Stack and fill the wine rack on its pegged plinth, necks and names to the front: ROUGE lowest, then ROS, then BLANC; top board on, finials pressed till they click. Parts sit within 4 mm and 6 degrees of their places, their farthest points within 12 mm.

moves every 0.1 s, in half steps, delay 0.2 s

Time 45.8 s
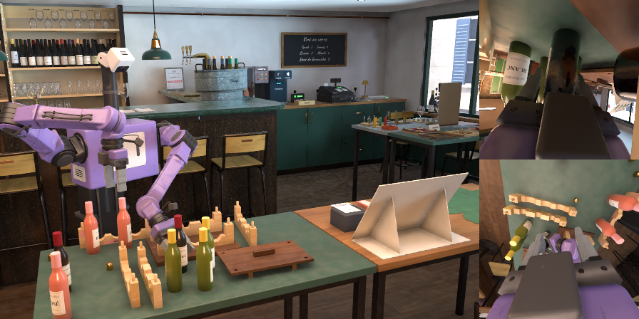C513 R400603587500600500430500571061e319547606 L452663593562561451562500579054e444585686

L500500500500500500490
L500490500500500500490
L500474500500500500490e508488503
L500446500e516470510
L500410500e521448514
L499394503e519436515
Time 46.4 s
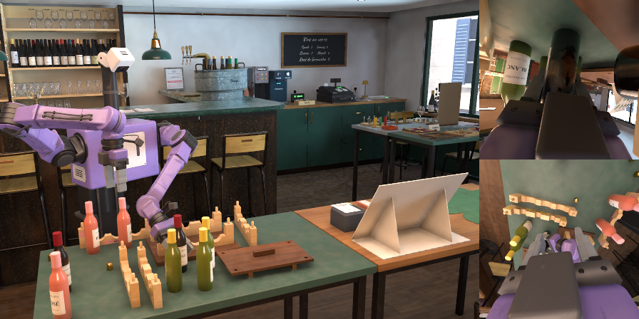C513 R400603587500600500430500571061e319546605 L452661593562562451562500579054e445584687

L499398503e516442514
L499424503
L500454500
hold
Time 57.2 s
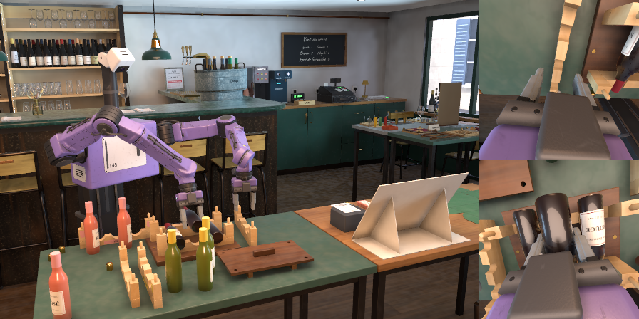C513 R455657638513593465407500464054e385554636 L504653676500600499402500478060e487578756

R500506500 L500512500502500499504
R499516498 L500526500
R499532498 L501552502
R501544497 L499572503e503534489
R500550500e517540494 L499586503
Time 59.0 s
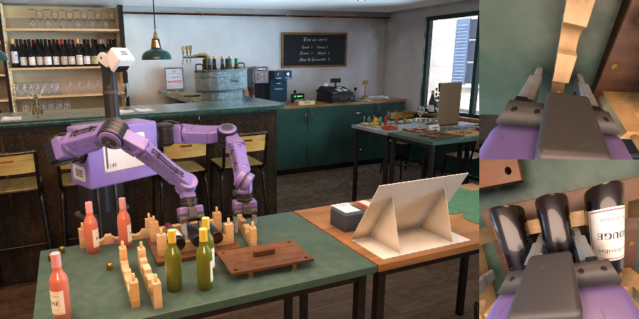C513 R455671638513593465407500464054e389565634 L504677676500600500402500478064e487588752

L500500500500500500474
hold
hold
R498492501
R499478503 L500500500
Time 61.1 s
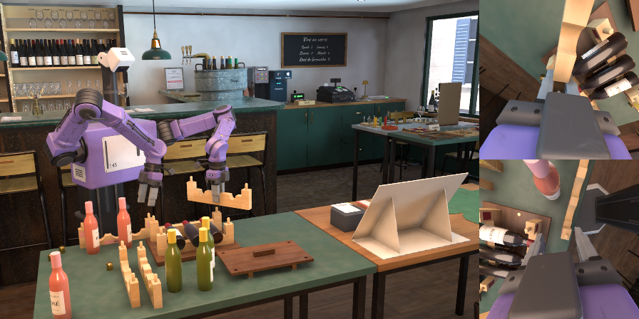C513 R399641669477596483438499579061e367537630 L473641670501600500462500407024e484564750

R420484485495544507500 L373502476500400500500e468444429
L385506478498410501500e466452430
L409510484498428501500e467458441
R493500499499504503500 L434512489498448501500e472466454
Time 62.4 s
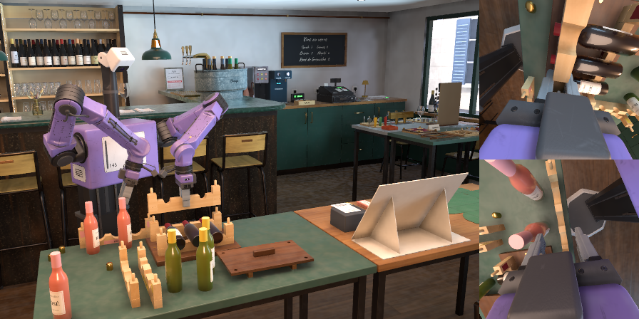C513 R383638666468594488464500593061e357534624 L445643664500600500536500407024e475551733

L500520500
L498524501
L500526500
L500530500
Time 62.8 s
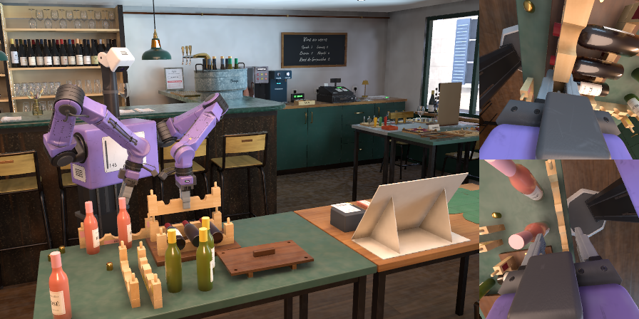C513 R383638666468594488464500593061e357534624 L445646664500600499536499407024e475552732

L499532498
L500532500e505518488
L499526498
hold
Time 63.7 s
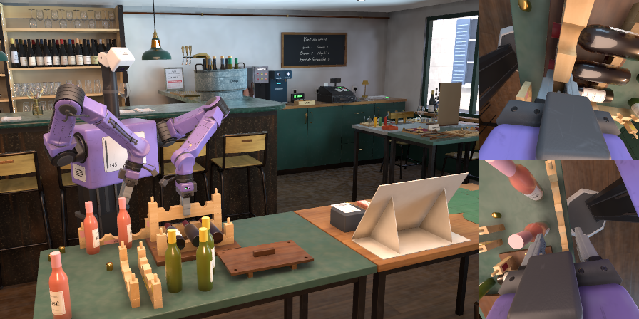C513 R383638666468594487464500593061e357534624 L446652664500600499536499407024e476555730

hold
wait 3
L500502500
hold
R500492500
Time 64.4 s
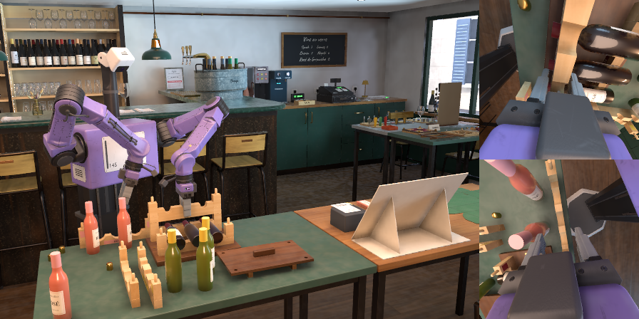C513 R383638666468594488464500593061e357534624 L445653664500600500536499407040e476555730

R500478500501500497500
R502456495502500495500
R503432487503500492500
R508418467503500489500
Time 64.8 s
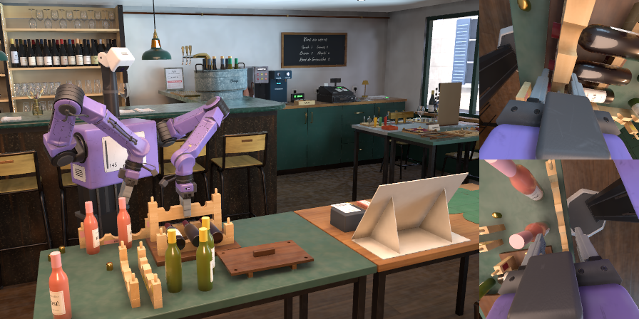C513 R384637666468594488464500593061e354533624 L446653664500600499536499407040e476555730

R513414442505500488500
R519424411504500487500 L498490501
R525438383504500487500 L500474500
R528448364504500487500 L496452502498506501500
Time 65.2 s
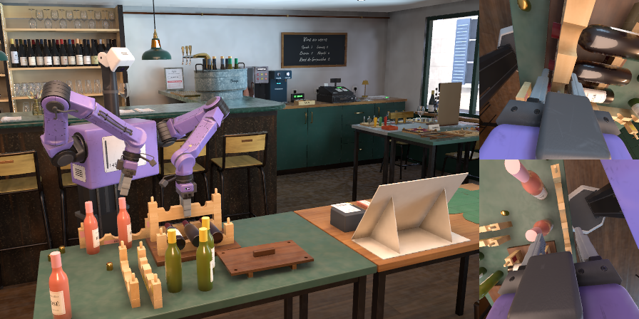C513 R385625661474596490464500593061e340531620 L445653664500600499536499407040e476555730

R529454352506500486500 L493434508498514501500e498476535
R529456348505500484500 L481430519496530502500e502480544
R530458345505500484500 L470440534497550504500e510492549
R530458345503500485500 L458458544497568506500e514506549
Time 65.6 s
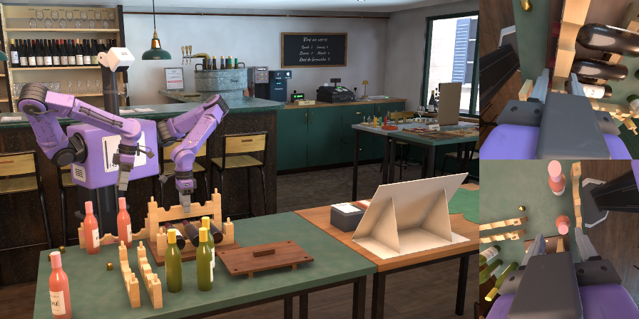C513 R389617642481598493464500593061e325534615 L445646665500600499532499405040e476552734

R530460345503500485500 L449478553497584506500e520518548
R530460345503500485500 L444490556495592507500e522528543
R532460344503500485500 L436498555492598506500e521532536
R530460349503500485500 L432500551490598507500e519532528
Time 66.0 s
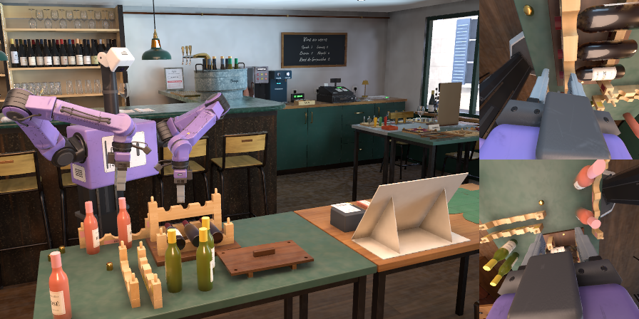C513 R394611620489599496464499593061e318538612 L439640671497600497499497400040e478554742

R529462356503500487500 L427502547489598506500e518534518
R524468377503500487500 L424500544488598506500
R519476402 L422500540487600505500
R513484435 L421500534485600506500e508528489
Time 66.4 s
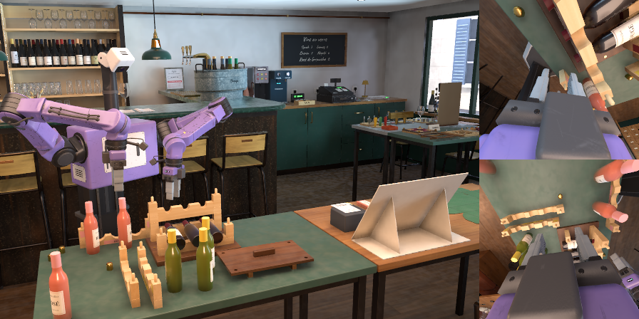C513 R398605598497600499464499593061e318540610 L429639678492600495451492413040e481558745

R508490462 L420500523484600504500e508528476
R502494483499500498500 L418500511482598505500e504530460
R501498493 L417500496482598505500e500530444
L417500482479598504500e494530431
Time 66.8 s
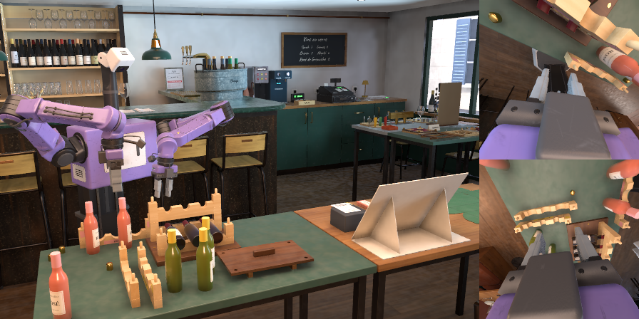C513 R400602588499600500464500593061e320541609 L417639683486599493415485449040e482562742

L416500473479598502500e489530422
L419502470477598503500e487538423
L422510466474598502500e485546422
L428520465474596502500e485556427
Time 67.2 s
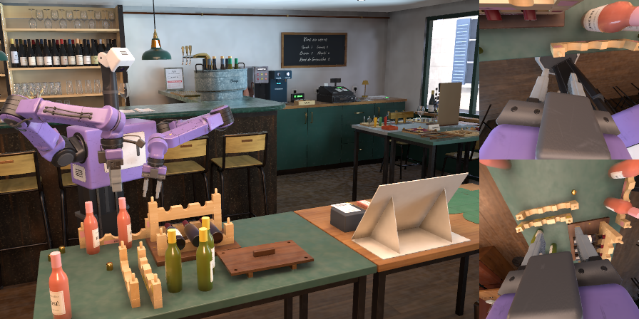C513 R400602587500600500464500593061e319541609 L405640681481598492402481498040e481566732

R501500502 L434532460471596501500e485566431
L440540459471596501500e484572439
L446548456469596500500e483578446
L448550457469592500500e482578453
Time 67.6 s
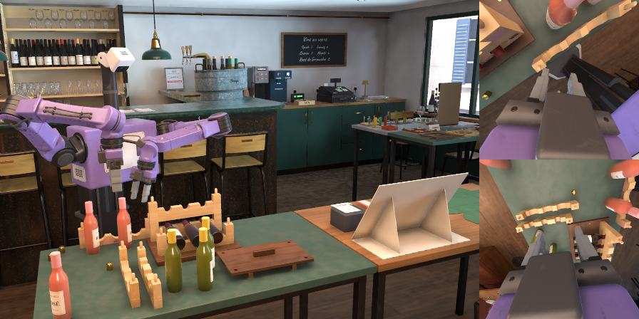C513 R400602587500600500464500593061e319541609 L394643676476597490413483547040e479575721

L452548460470586500500e478574457
L459542465475574499500
L469532471479558499500
L479522482484538499500
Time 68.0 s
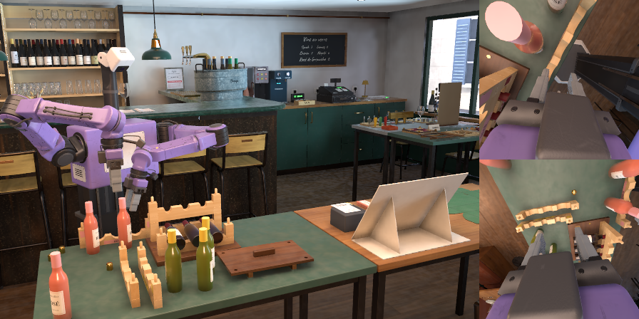C513 R400602587500600500464500593061e319541609 L387650669471595488445493583040e476586714

L488512490491522500500
hold
hold
hold
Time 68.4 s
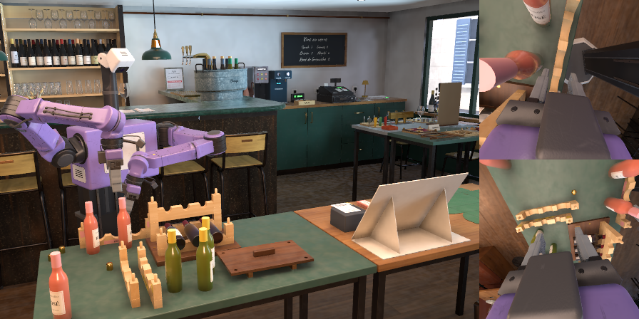C513 R400602587500600500464500593061e319541610 L383653666468594487464500593040e474590712

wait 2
L500512500
L500528500
L500552500e496536500
L501572502e495550503
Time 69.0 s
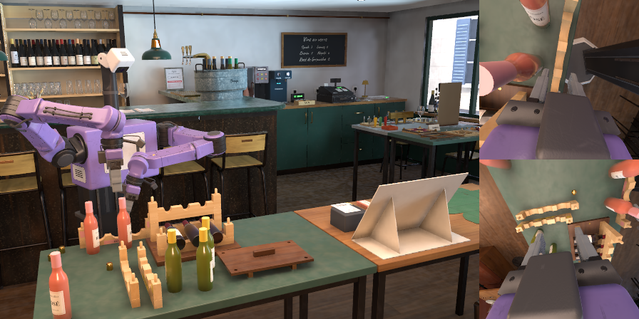C513 R400602587500600500464500593061e319541610 L383654666468594487464500593040e474590712

L501586502e493558504
L500590504e491560505
L499582503
L501570502
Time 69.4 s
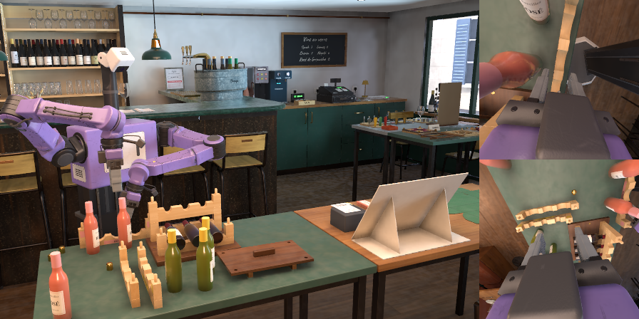C513 R400602587500600500464500593061e319541609 L383664666468594488464500593040e473598712

L501552502
L501536502
L501522502
hold
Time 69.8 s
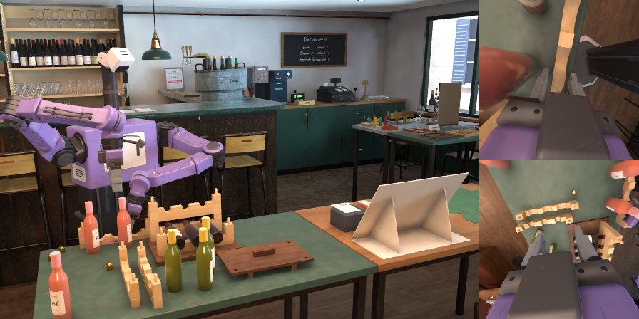C513 R400602587500600500464500593061e319541609 L383674666468594488465500593040e472603712

L500504500
hold
hold
R500500500500500500519 L500500500500500500460
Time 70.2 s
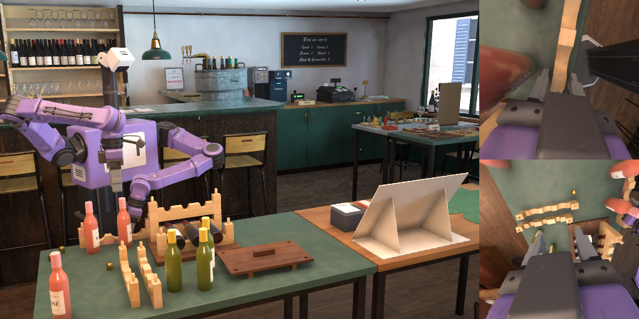C513 R400602587500600500464500593061e319541609 L383676667468594488464500593040e472604712

hold
hold
hold
R498504496497504499500 L500492500
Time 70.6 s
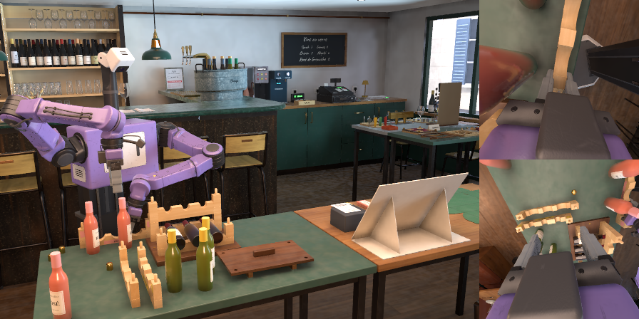C513 R400602587500600500464500593080e319541609 L383676667468594488464500593024e472604712

R494510492493510499500 L500476500
R485524481485524497500 L500444500e506472499
R475540465474542493500 L500406500e511450499
R465556450462558488500 L500370500e512424498
R457568439455570483500 L498342501e512404498
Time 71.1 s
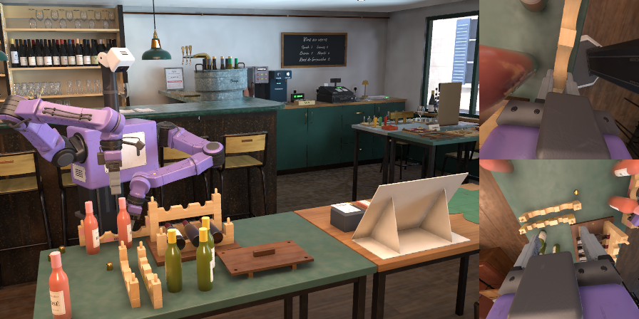C513 R399605585501600494473506596080e317542609 L383670666468594487464500593024e473601712

R452576433451576476500 L498324501e513390503
R451578431450580469500 L498314501e508386507
R450578429449580463500 L504322500499508498500e504392512
R451578431448578457500 L514338493495516496500e501408515
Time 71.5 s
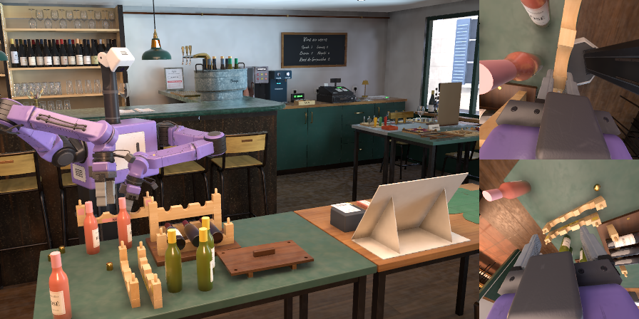C513 R392616575504595470511530595080e310545609 L383646666468594487464501593024e475586712

R451578431450576452500 L530370484492534488500e500434513
R451578431449572445500 L549404472489554483500e501462511
R451578431451568440500 L566436462486572478500e500486504
R451576431451564435500 L579460452484584474500e501502502
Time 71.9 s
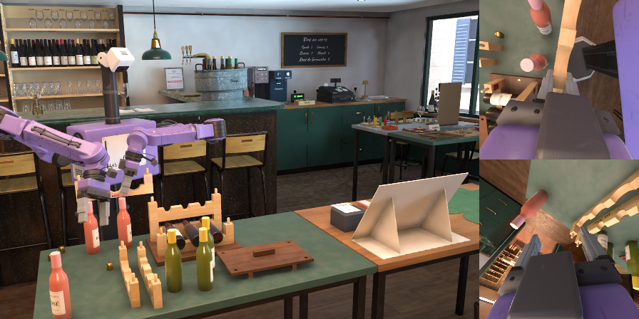C513 R385627565507583444553544572080e304551607 L387625665471595488477505597024e475574714

R452576433451560431500 L586474449485592472500e501512497
R450574434453556427500 L591482449487596471500e498518492
R449572436454550425500 L592488448490598472500e496522488
R451566440457544425500 L592492448491598473500e496524488
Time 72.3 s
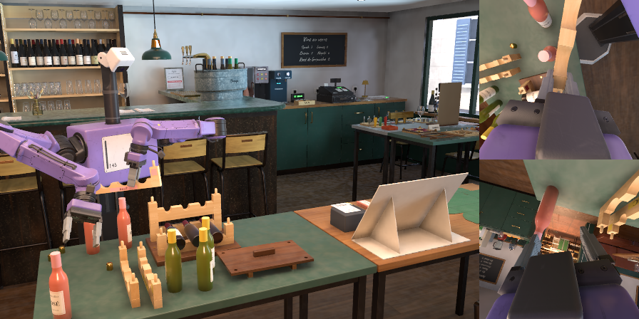C513 R377639555510564423585535539080e300561603 L399620658480598492522512597024e475575714

R457558448462536436500 L593496445493598474500e495528487
R466544461470526450500 L594498447496600475500e491524482
R478528475480516465500 L594500447499600476500e491528482
R488516486 L594500447501600477500e486524478
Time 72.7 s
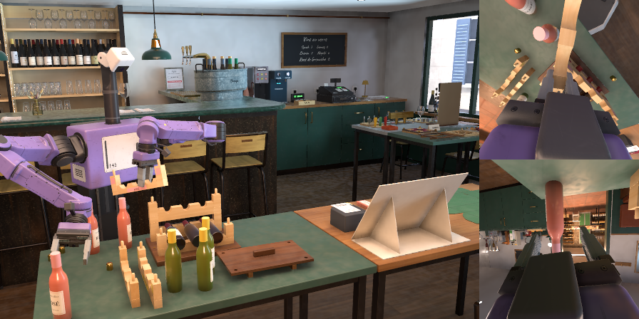C513 R371648546511543410598508516080e299572600 L412619650490599496568509573024e474579712

L592502448504600478500e486530478
L594500447509600478500e483526475
L594500447511600478500e478528471
L594500447514600479500e480518474
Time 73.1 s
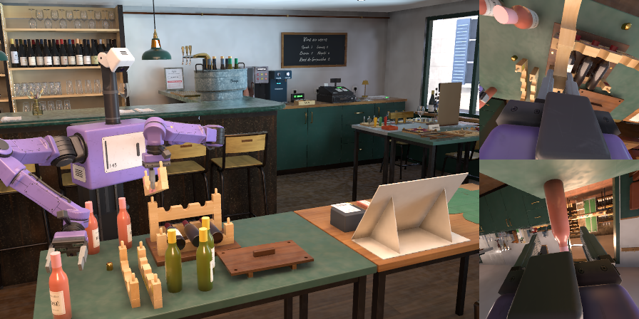C513 R369650544511538408599500512080e300574600 L426619642501600500596499530024e472583709

L591506449516600483500e480504474
Re502498499 L583514452519600484500e480488479
L572530461521600484500e483496480
Re496506502 L559550470524600485500e484508481
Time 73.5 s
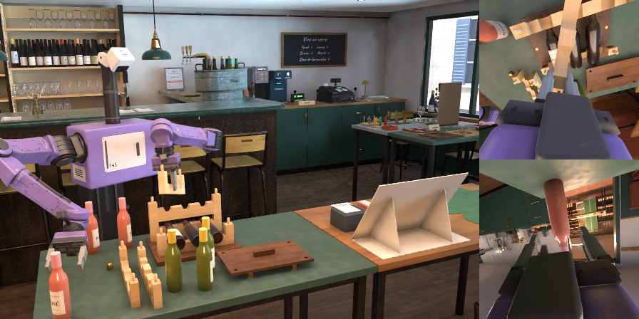C513 R369650544511538408599500512080e301573599 L439619634512599505597490478024e469584705

L546566476527598486500
L535584484529598487500
L528590488529592487500
L520590492528584490500
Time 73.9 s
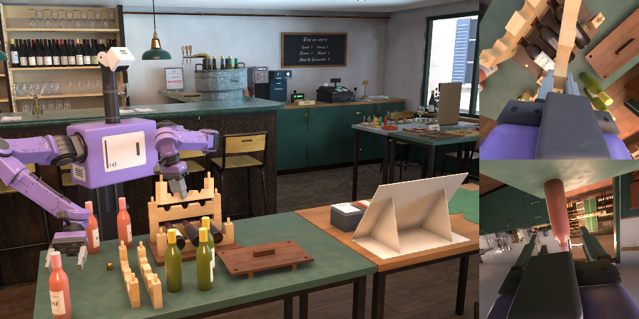C513 R369650544511538408599500512080e300574599 L448628630522597509573489432024e467587702

L515578494525566492500
L510560497520546494500
L505540497512528496500
hold
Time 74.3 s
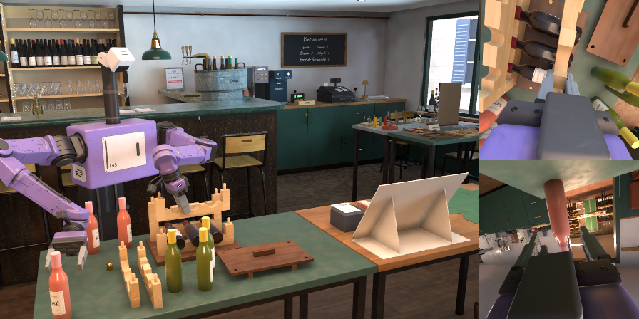C513 R370650544511538408599500512080e300574600 L450640629530595512542498409024e464597700

L500510500
hold
hold
hold
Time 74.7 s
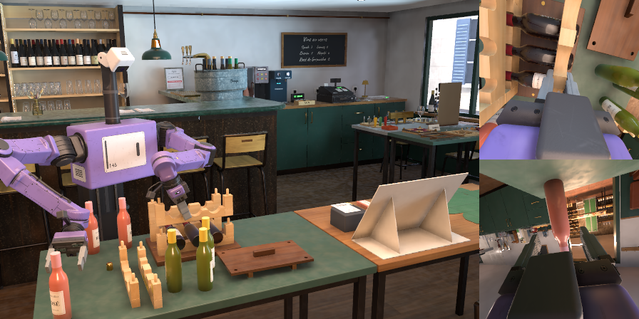C513 R369650544511538408599500512080e300574600 L451643629532594512536500407024e463599700

R501506488 L500504500
R504516473 L500508500e496514502
R506532447 L500516500
R511544426497500499500 L500522500
R511554413 L502526499
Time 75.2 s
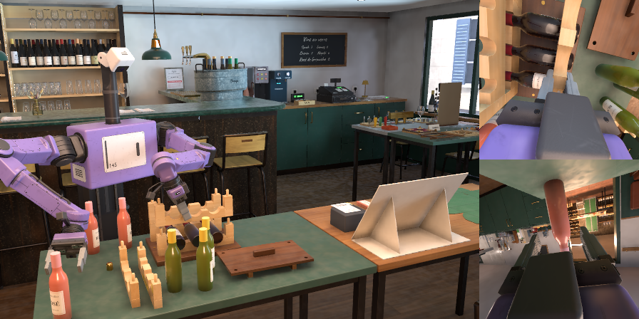C513 R370651541511538408599500512080e302574599 L450644629532594512536500407024e462601700

R512554410 L500528500
R511550418 L501530502
R511542429 L500534500500500500500
R508534446 L500532500
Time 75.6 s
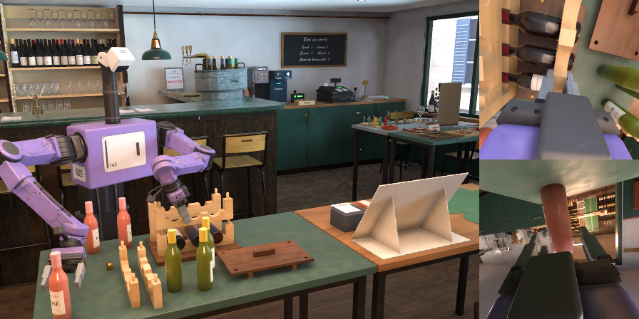C513 R372659529511536408599500512080e311577596 L451647629532594512536500407024e462603701

R505524461 L500528500e493526504
R504514478
L500512500
hold
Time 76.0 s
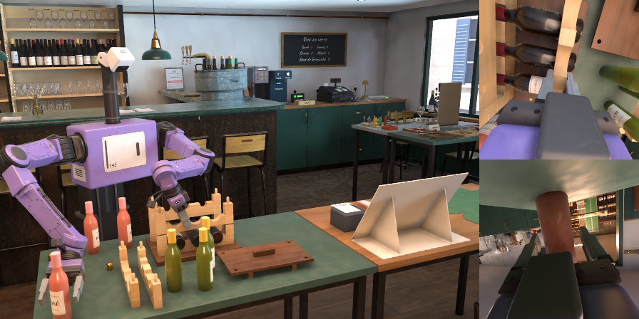C513 R373664522511537408599500512080e316580594 L451651629533594512536500407024e461607701

hold
hold
R500500500500500500460 L500504500500500500516
R500500500500500500460
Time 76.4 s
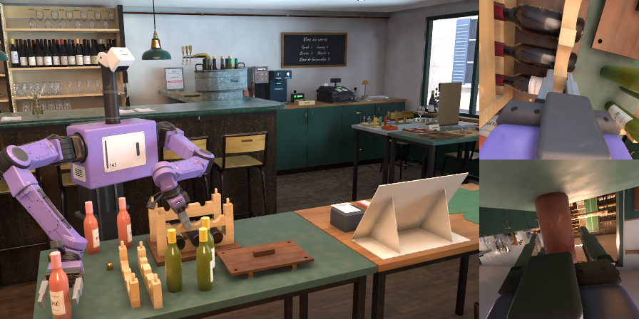C513 R373664521511537408599500512080e316581594 L451652629533594512536500407024e461607701

R500500500500500500460
R500500500500500500460
R500496500500500500490
R500482500500500500490
